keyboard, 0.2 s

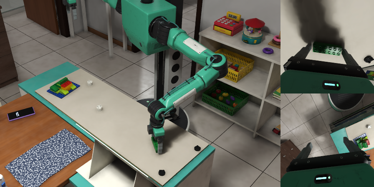R -458 899 2110, 1 100 0, 51 0 -86, 110. L 70 1193 1214, 0 100 1, 22 1 -98, 108. Base. Camera 1224, -1 59 81, 100 1 0

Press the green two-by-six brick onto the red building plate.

L> x35
